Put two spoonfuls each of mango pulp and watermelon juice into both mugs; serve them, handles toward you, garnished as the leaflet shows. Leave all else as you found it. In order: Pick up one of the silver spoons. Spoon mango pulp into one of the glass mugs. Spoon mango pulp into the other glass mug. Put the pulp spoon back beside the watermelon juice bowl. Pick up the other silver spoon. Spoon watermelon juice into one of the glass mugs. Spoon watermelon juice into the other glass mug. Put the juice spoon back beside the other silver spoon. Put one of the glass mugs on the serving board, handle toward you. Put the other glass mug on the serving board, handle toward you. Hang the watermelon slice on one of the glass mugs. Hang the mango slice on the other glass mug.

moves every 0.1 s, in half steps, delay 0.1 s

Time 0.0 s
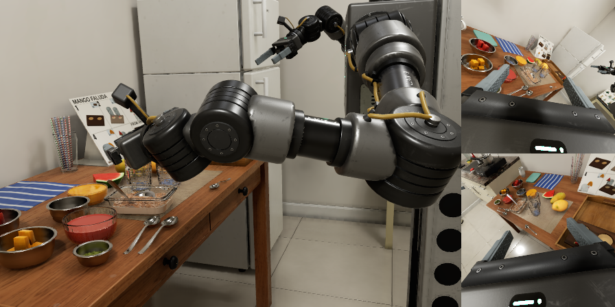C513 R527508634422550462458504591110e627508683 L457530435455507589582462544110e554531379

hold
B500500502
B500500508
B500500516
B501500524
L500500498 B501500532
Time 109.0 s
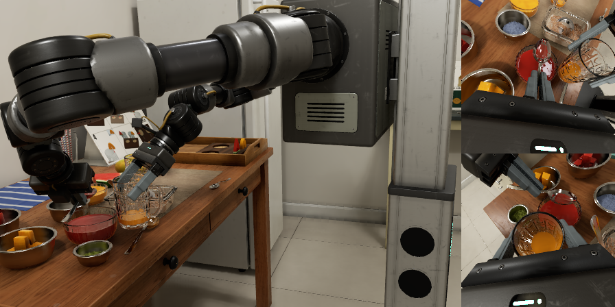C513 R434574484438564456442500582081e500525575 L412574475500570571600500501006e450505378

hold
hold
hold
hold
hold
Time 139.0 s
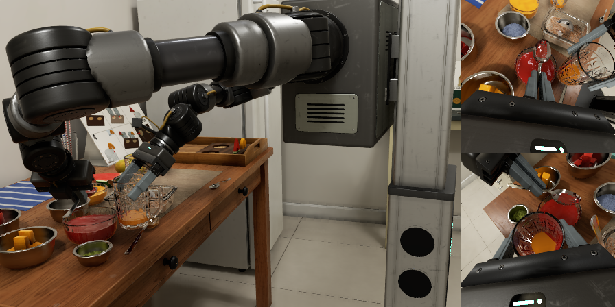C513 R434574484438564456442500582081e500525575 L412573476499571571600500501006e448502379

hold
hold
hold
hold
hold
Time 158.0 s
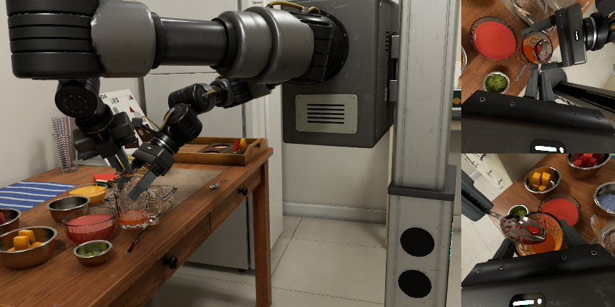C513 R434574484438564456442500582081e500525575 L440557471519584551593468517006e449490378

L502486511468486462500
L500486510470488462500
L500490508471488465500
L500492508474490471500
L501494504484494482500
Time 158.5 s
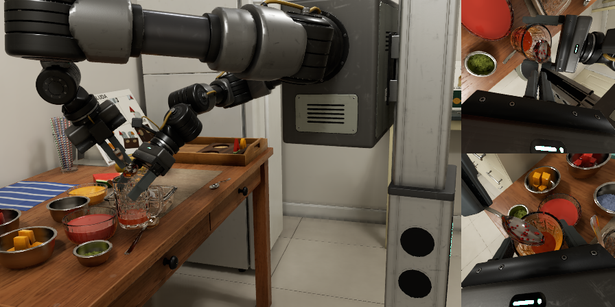C513 R434574484438564456442500582081e500525575 L440553474543584532576447538006e440485396

L501496502
hold
hold
hold
hold
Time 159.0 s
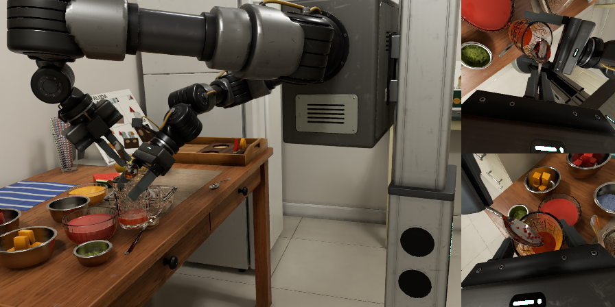C513 R434574484438564456442500582081e500525575 L440553474549583527570444544006e438484402

hold
hold
hold
hold
hold
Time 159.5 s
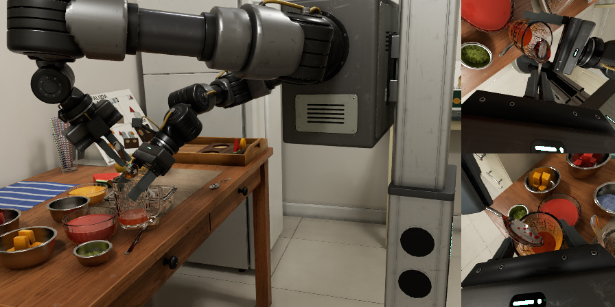C513 R434574484438564456442500582081e500525575 L440553474549583527570444544006e438484402

hold
hold
hold
hold
hold
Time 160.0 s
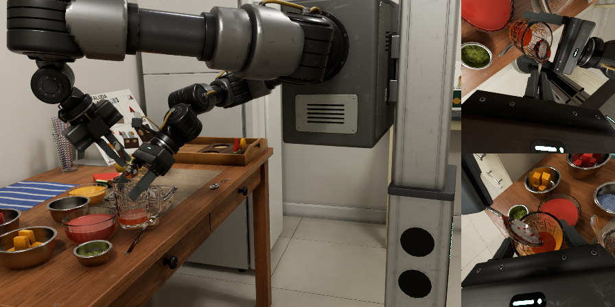C513 R434574484438564456442500582081e500525575 L440553474549583527570444544006e438484402

hold
hold
hold
hold
hold
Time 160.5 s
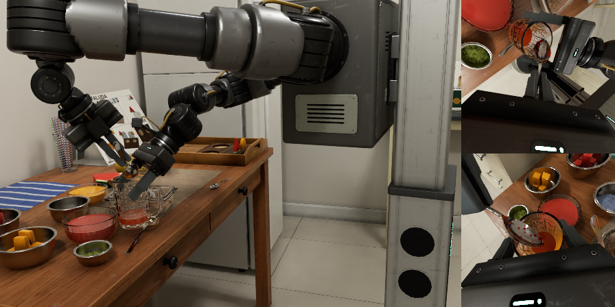C513 R434574484438564456442500582081e500525575 L440553474549583527570444544006e438484402

hold
hold
hold
hold
hold
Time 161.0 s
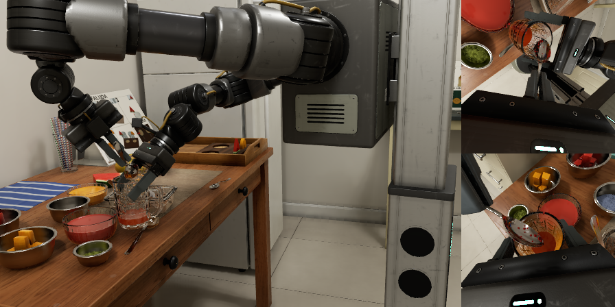C513 R434574484438564456442500582081e500525575 L440553474549583527570444544006e438484402

hold
hold
hold
hold
hold
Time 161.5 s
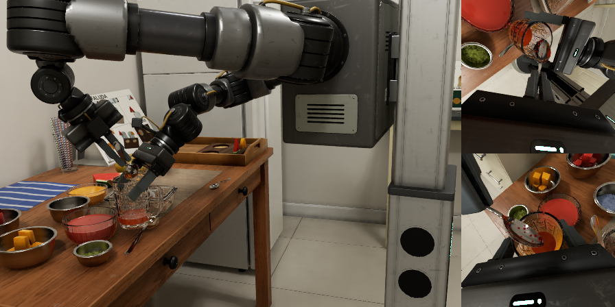C513 R434574484438564456442500582081e500525575 L440553474549583527570444544006e438484402

hold
hold
hold
hold
hold
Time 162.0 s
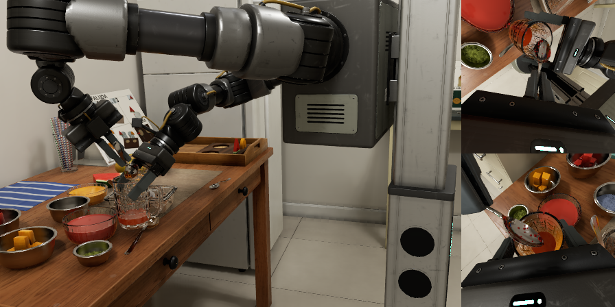C513 R434574484438564456442500582081e500525575 L440553474549583527570444544006e438484402

hold
hold
hold
hold
hold
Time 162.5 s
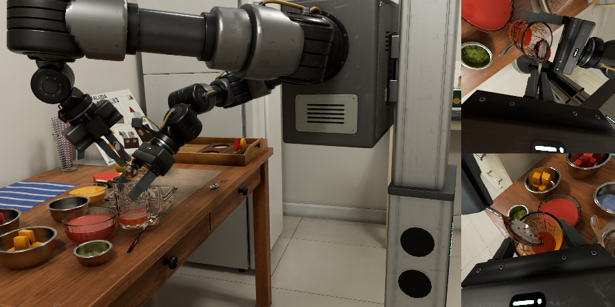C513 R434574484438564456442500582081e500525575 L440553474549583527570444544006e438484402

hold
hold
hold
hold
hold
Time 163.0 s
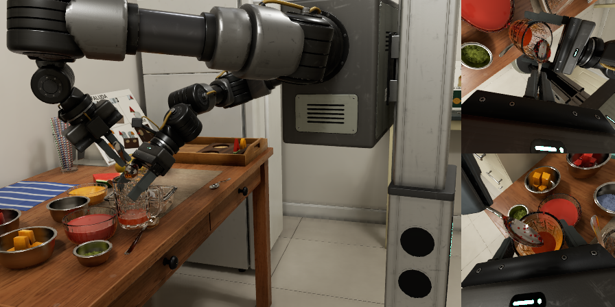C513 R434574484438564456442500582081e500525575 L440553474549583527570444544006e438484402

hold
hold
hold
hold
hold
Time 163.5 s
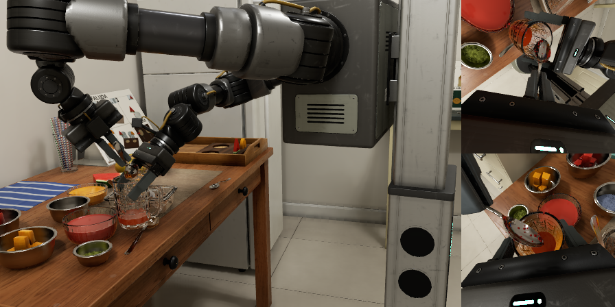C513 R434574484438564456442500582081e500525575 L440553474549583527570444544006e438484402

hold
hold
hold
hold
hold
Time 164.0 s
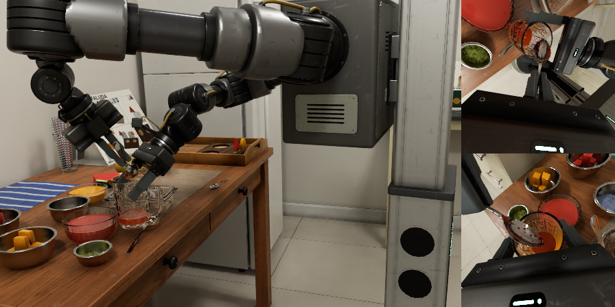C513 R434574484438564456442500582081e500525575 L440553474549583527570444544006e438484402

hold
L499502498511506515500
L495506495524514530500e521500447
L492510490535520545500
L490510489540522550500
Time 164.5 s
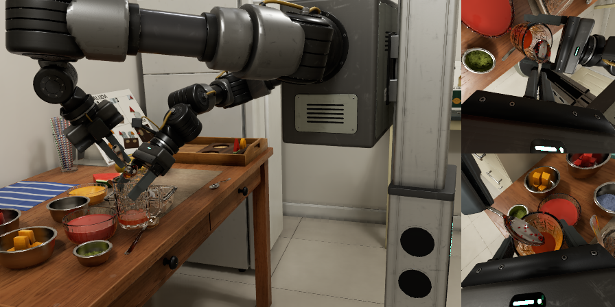C513 R434574484438564456442500582081e500525575 L439554474542585531577448537006e440484397

L485512492541524553500
L477510495540524550500
L457510498533520545500
L434508501521514540500
L419510506511510533500
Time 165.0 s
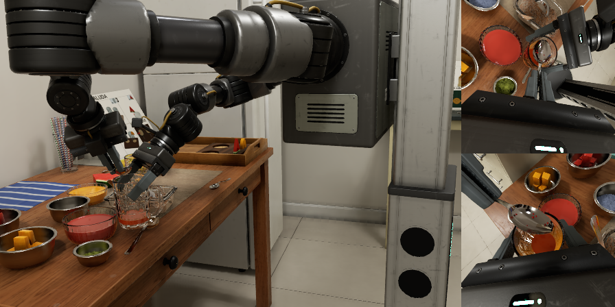C513 R434574484438564456442500582081e500525575 L434557472514584553597479507006e449490379

L413514511502506525500
L425538511494504517500
L442562513487502511500e468506550
L464586512482500508500e466510558
L481592512481500504500
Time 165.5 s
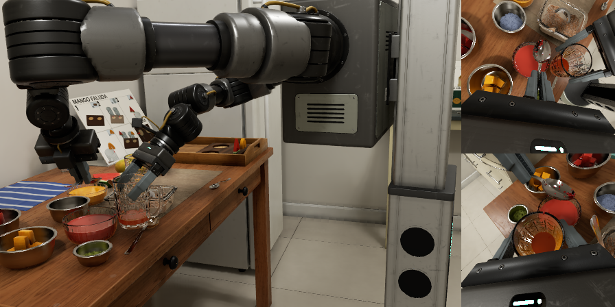C513 R434574484438564456442500582081e500525575 L415564474501585553600498501006e445493384

L491582510484500500500
L496568507488500499500
L499554506492498500500
L503544507494500501500
L502534509
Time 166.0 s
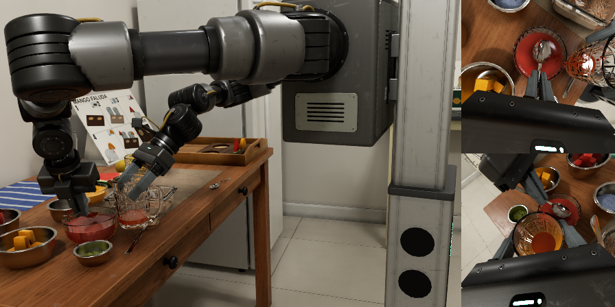C513 R434574484438564456442500582081e500525575 L412583476500591542600499501006e439498396

L502528511
L500516508
L501506502
hold
L502492500508500500500
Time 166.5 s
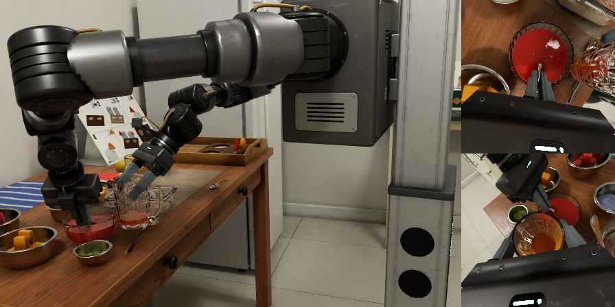C513 R434574484438564456442500582081e500525575 L412589478500591541600500501006e438501399

L502460500548498499500
L501428494584498499500
L500434484574498501500
L499464485538500503500
hold
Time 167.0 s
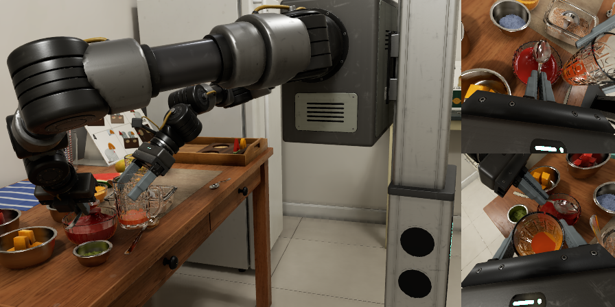C513 R434574484438564456442500582081e500525575 L412580477500569573600499501006e448506380

hold
hold
hold
hold
L501498496
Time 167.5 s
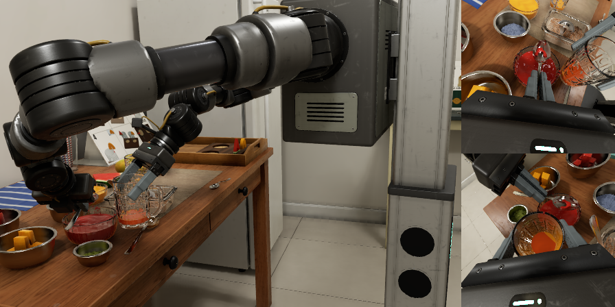C513 R434574484438564456442500582081e500525575 L412579477499565576600500501006e449507379

hold
hold
hold
hold
hold
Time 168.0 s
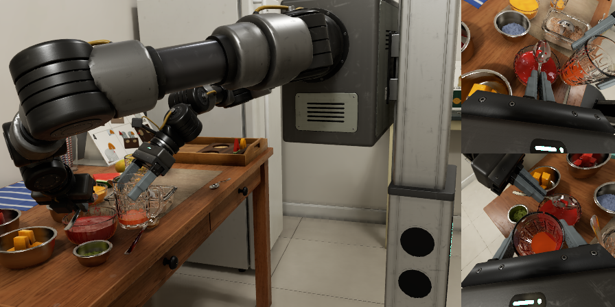C513 R434574484438564456442500582081e500525575 L412579476499565576600500501006e449506379

hold
hold
hold
hold
hold
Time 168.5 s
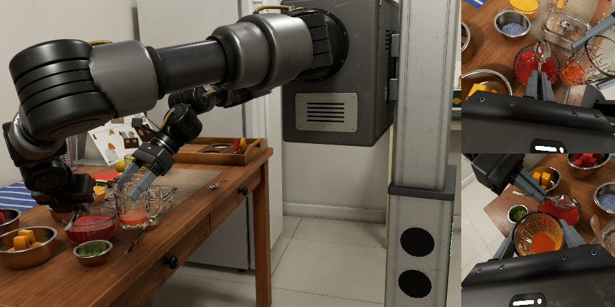C513 R434574484438564456442500582081e500525575 L412579476499565576600500501006e449506379

hold
hold
hold
hold
hold
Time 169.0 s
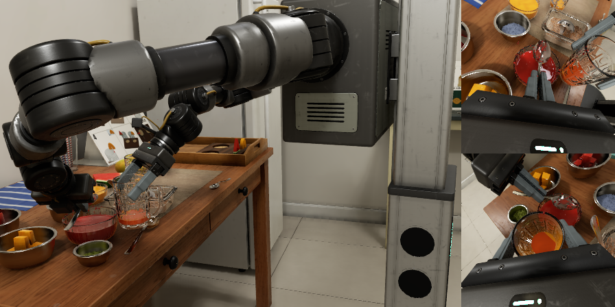C513 R434574484438564456442500582081e500525575 L412579476499566576600500501006e449506379

hold
hold
hold
hold
hold
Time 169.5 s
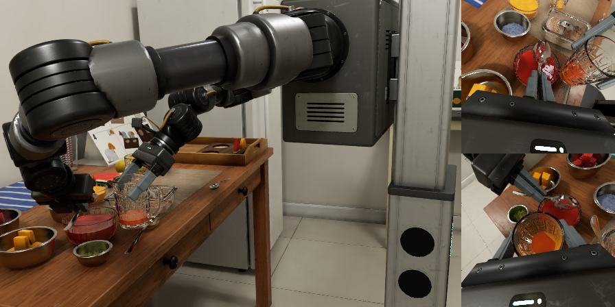C513 R434574484438564456442500582081e500525575 L412579476499566576600500501006e449506379

hold
hold
hold
hold
hold
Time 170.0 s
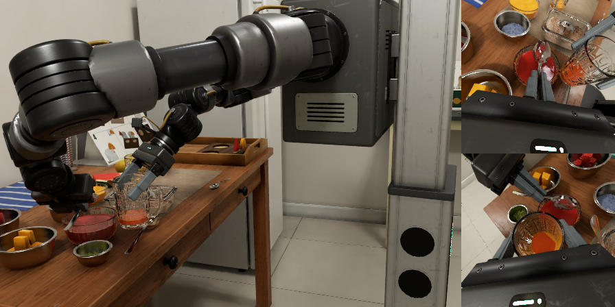C513 R434574484438564456442500582081e500525575 L412579476499565576600500501006e449506379

hold
L502504499482500500500
L503508497465502500500
L502510499452502501500
L502514500451500501500e455462570
